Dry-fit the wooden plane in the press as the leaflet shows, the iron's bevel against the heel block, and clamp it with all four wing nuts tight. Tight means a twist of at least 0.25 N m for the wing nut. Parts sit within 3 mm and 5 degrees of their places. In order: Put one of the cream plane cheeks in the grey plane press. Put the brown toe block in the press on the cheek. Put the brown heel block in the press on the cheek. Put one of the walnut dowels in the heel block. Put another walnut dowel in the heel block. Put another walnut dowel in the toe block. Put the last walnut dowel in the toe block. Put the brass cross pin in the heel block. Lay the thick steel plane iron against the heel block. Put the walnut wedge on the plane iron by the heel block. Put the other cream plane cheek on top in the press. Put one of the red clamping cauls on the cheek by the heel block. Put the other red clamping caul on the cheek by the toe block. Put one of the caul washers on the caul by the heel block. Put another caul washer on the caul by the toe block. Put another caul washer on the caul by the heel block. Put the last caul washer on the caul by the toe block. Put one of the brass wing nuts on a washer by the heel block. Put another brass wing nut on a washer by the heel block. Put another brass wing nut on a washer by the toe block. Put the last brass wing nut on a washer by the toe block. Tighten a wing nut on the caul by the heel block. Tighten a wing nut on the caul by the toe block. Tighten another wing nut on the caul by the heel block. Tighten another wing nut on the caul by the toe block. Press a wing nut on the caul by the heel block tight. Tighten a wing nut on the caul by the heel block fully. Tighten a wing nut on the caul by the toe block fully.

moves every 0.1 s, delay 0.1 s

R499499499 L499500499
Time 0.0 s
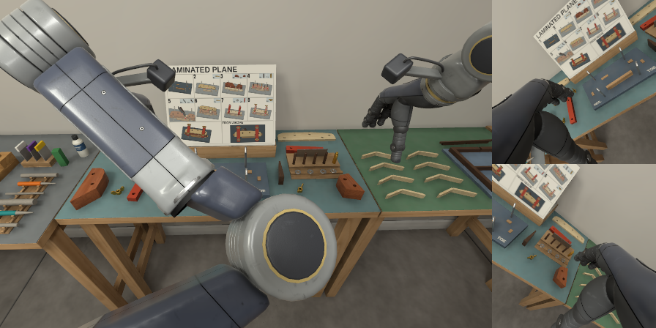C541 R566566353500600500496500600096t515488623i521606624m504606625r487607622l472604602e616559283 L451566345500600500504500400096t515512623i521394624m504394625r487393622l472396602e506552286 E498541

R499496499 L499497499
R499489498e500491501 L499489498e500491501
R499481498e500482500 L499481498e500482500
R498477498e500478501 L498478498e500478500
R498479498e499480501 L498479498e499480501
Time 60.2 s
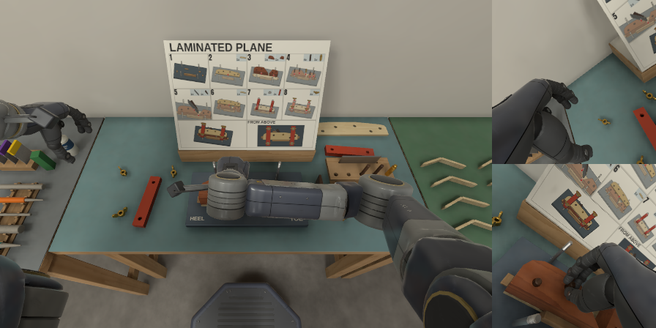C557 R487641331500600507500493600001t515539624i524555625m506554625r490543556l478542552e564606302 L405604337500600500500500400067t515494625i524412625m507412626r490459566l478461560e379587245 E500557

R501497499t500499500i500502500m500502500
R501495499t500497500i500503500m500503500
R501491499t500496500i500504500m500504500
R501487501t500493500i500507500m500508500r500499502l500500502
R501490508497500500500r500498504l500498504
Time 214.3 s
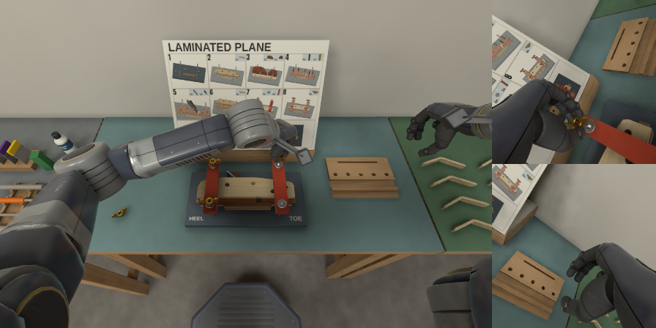C557 R594603336500600500500500600029t514525624i524569625m506569625r490541566l479540559e623539237 L520627344500600500438500422009t514466624i524442625m506442625r490457556l478458551e427593311 E500557

hold
L501504497
L503508496
L502509497
L500507499e499501499
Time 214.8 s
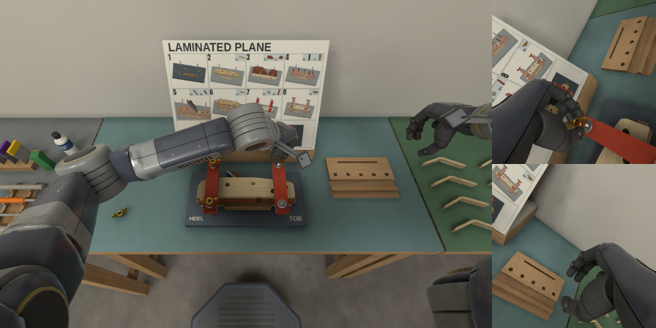C557 R594603336500600500500500600029t514525624i524569625m506569625r490541566l479540559e623539238 L521629343500600500438500421009t514466624i524442625m506441625r490457556l478458551e428595310 E500557

L499505500e498499500
L498503501
L498503500
L499503499
L499502499
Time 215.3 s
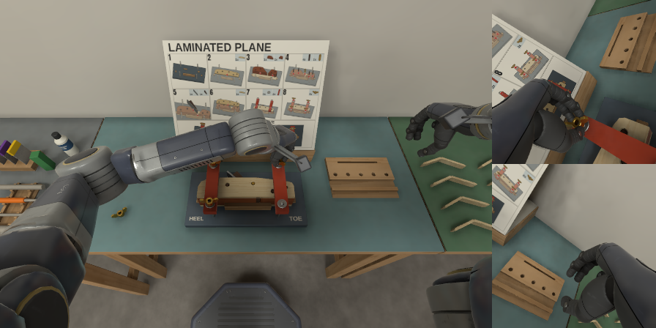C557 R594603336500600500500500600029t514525624i524569625m506569625r490541566l479540559e623539238 L521632344500600500438500421009t514466624i524442625m507441625r490457556l478458551e428595310 E500557

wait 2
Lt501492498i499504499m500504498
L499499499t500501500i500501500m500501500
L499498499t500502500i500499500m500499500
L499496498t500503500i500497500m500497500
L497486498500501500500t500503500i500496500m500496500
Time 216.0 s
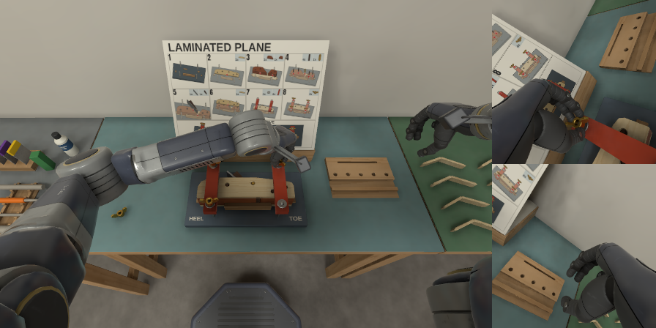C557 R594603336500600500500500600029t514525624i524569625m506569625r490541566l479540559e623539238 L521632344500600500438500421012t514468624i524441626m507441625r490457556l478458551e428595310 E500557

L493476497500503499500t500507500i500491500m500491500r500501502l500501501
L484475495500506500500m500492500r500502506l501502505
L475479494500511500500t501505500r500501504l500501504
L466485492500515500500t501502500m500498500r500503504l501502504e464494489
L460492490500517500500r500501505l501501504e459496482
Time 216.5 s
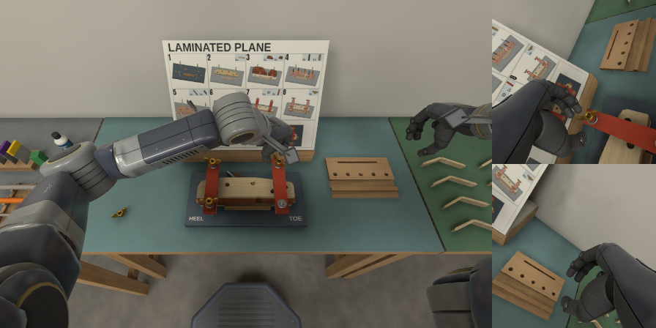C557 R594603336500600500500500600029t514525624i524569625m506569625r490541566l479540559e623539238 L514622342500600500431500428029t514475624i524431626m507431625r490459560l478460554e421592310 E500557

L458497490500519500500l501501504e460499476
L459501489500519500500e464501473
R499499498 L459503489500519500500r500500502e468501472
L459505490499519500500l500500501e472501472
L458507490499519500500r500500501e476501473
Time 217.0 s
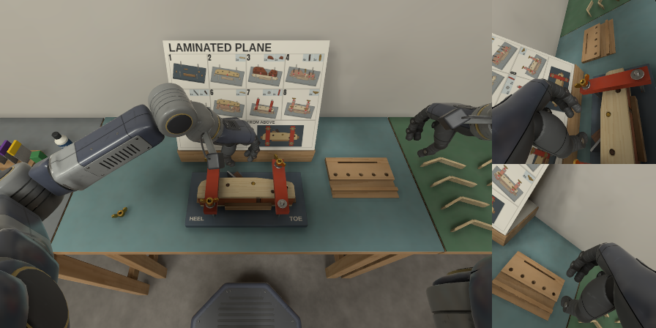C557 R594603336500600500500500600029t514525624i524569625m506569625r490541566l479540559e623539237 L490621337500600501409501459030t515476624i524431626m507430625r490460565l479461559e397592293 E500557

L458508490500519500500
L458509490500519501500
L458510490499518501500
L459510490499518500500
L459511490500519500500
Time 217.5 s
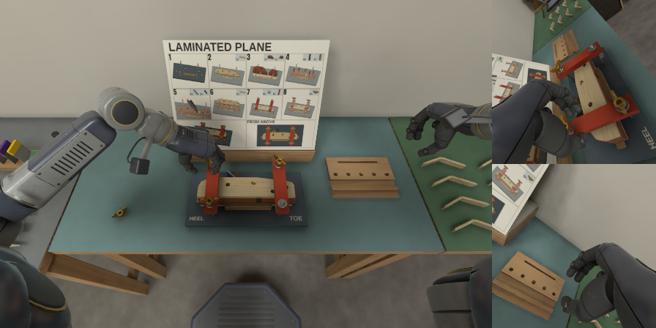C557 R594603336500600500500500600029t514525624i524569625m506569625r490541566l479540559e623539237 L470625332500600500400500490030t515476624i524431626m507430625r490460566l479461559e389593281 E500557

L459512490500519501500e491495486
L459513490500519501500e491493489
L458513490500519501500e493494491
L458513490500519501500e494495493
L459514490499519501500e495494495
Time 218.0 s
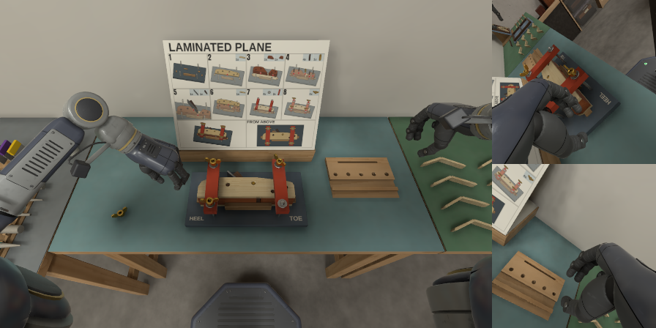C557 R594603336500600500500500600029t514525624i524569625m506569625r490541566l479540559e623539238 L447632327500600501403500526030t515476624i524431626m507430625r490460566l479461559e385591272 E500557

L459515490499519500500e495493497
L459516491500519500500
L459516490500519501500
L459517490500519501500e495490500
L461518490500518501500e492482502
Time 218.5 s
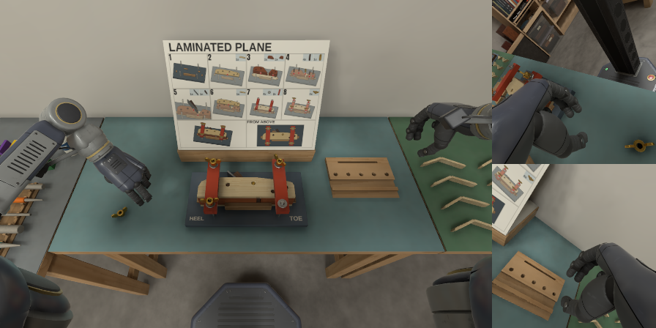C557 R594603336500600500500500600029t514525624i524569625m506569625r490541566l479540559e624539238 L425641322501600500419500558030t515476624i524431626m507430625r490460566l479461559e382588269 E500557

L466518491500516501500e493484503
L472517493500513500500e498493503
L484517496500508500500e502502503
L495516498e503504503
L500509499
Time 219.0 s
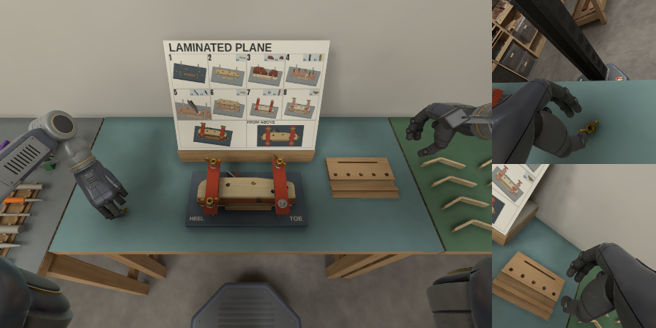C557 R594603336500600500500500600029t514525624i524569625m506569625r490541566l479540559e624539238 L408651318501600500437500577030t515476624i524431626m507430625r490460566l479461559e380584270 E500557

L500502499
hold
hold
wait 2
L501499500
hold
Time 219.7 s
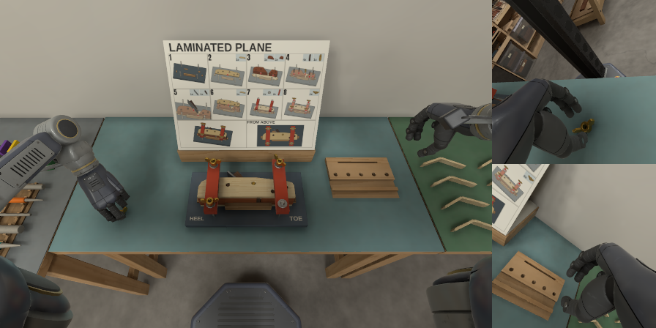C557 R594603336500600500500500600029t514525624i524569625m506569625r490541566l479540559e624539238 L408653318500600500437500578030t515476624i524431626m507430625r490460566l479461559e380584270 E500557

hold
L500500499
hold
L500501499
L501506500
L502512500
L501515500
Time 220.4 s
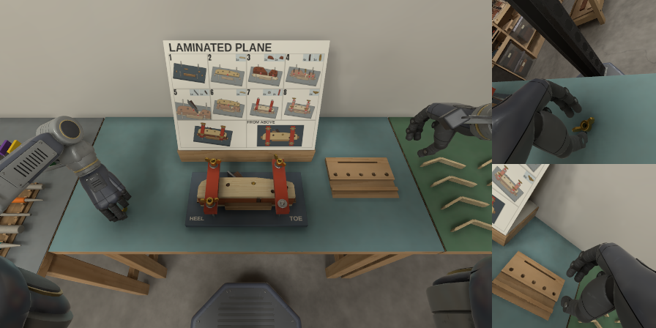C557 R594603336500600500500500600029t514525624i524569625m506569625r490541566l479540559e624539238 L409656319500600500437500578030t515476624i524431626m507430625r490460566l479461559e381586271 E500557

L500514499
L500508499
hold
L500500499
hold
Lt500496500i500505500m500504500
L500500499t500495500i500506500m500505500
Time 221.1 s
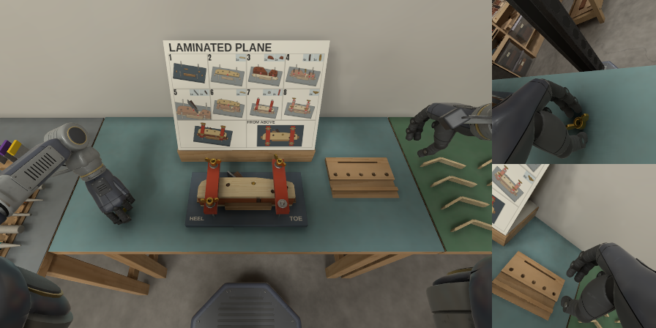C557 R594603336500600500500500600029t514525624i524569625m506569625r490541566l479540559e624539238 L409660319500600500437500578030t515476624i524431626m507430625r490460566l479461559e382588271 E500557

Li500506500m500505500
L500500499t500496500i500507500m500505500
Lt500496500i500506500m500505500
Li500507499m500505500
Lt500496500i500507499m500505500
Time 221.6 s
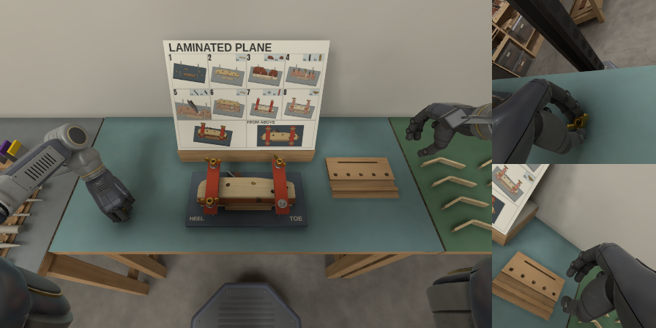C557 R594603336500600500500500600029t514525624i524569625m506569625r490541566l479540559e624539238 L409660318500600500437500578016t515470624i524440626m507438625r490460566l479461559e382588271 E500557

Lt500501500i499502499m500505500
Lm500505500
Lm500506500
Lt501493498i499504499m500501499
Lt501486497i499507499m499502498r500499498l500499498
